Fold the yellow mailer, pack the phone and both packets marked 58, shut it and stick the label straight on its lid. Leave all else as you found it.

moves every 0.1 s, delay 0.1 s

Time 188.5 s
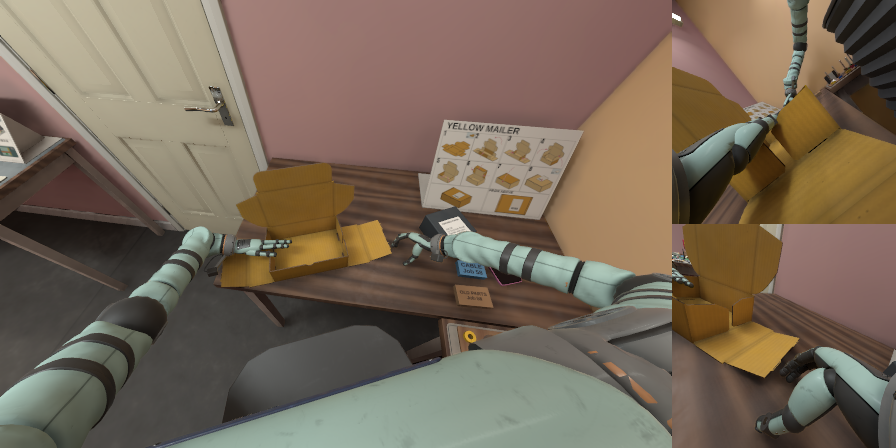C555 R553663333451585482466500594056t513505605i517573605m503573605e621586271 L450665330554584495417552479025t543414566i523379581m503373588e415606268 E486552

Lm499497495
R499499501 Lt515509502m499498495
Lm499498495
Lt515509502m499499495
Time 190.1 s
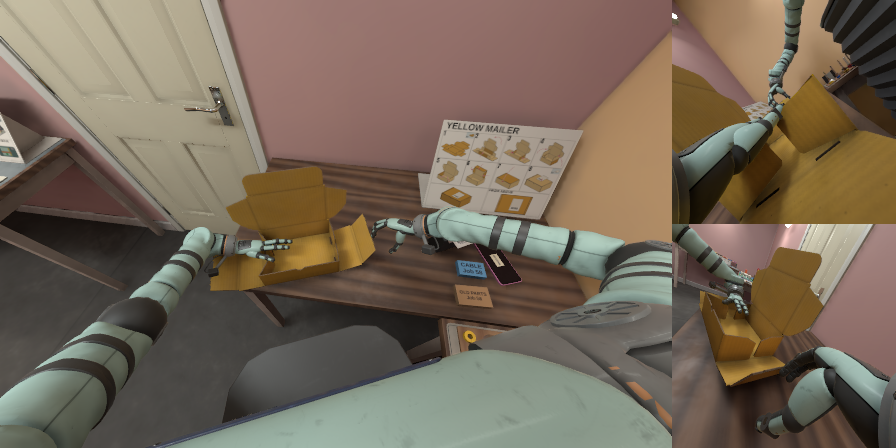C555 R532644335465593489422478558056t513505605i518572605m504574605e617582283 L450666329553585495417551479030t558417561i523379581m504370584e415606268 E486552

R454486506524468508500 Lt501504505m499502504
R453496505521471509500 Lt498502505m499502503
R454505503517473508500i500503500 Lt495498502
R461511501513478500500 Lt493494498m500499499
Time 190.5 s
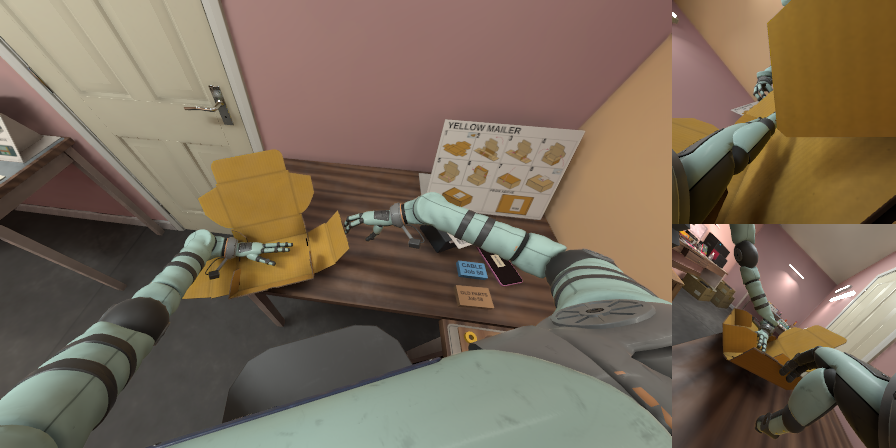C555 R513642337456590499410456508057t513505605i518574605m504574605e603598287 L451668328553584495417551479032t558420566i523379581m503372588e417606267 E486552

R471514501512485489500i499500500 Lt492494497m501499498
R480514501512492481500i499499500 Lt491494498
R487511501513496477500 Lt493496498m501499499
R493506501511498482500i500499500 Lt496498499m500499499
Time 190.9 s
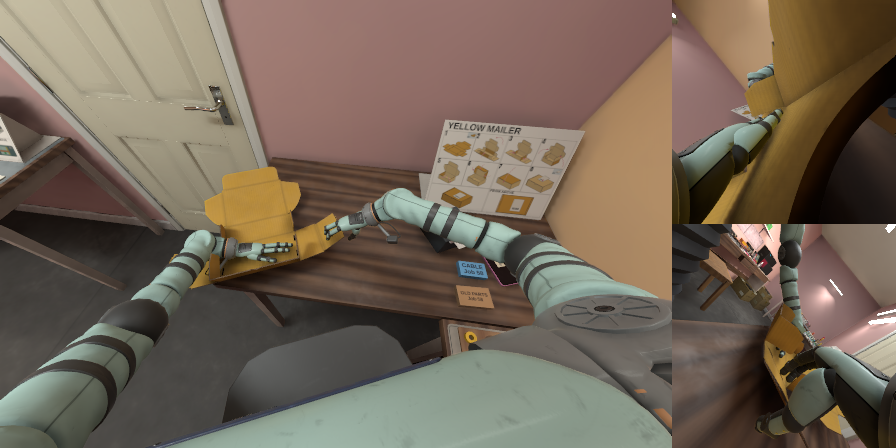C555 R504648338479597511403480487057t512505605i517574605m504574605e594596298 L451668328553585495417551479026t549414563i523379581m504371586e416606267 E486552

R498502500505500491500
hold
R501499499500500500500
hold
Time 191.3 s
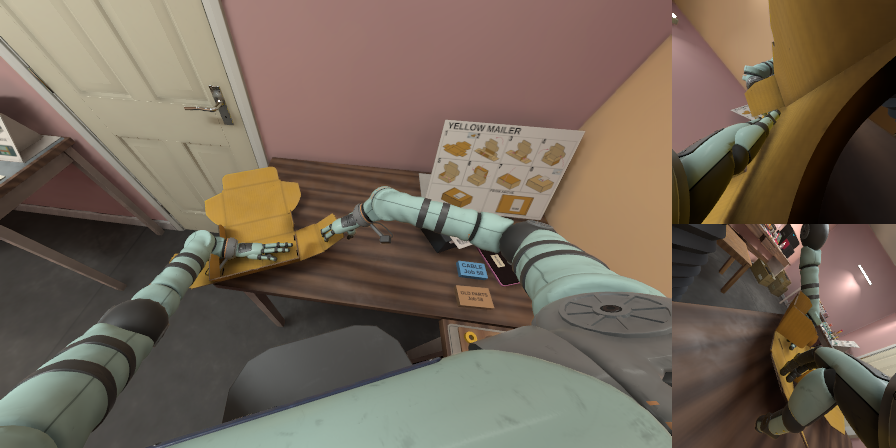C555 R504649339486598515402489486057t513505605i518574605m504574605e593594300 L451668328553585495417551479025t547413562i523379581m504371586e416606267 E486552

Lt501500500
Rt500499500i500501500m500499500
Rt500496500i499505500m500487495 Lt500499500
Rt500490500i497510500m500473483
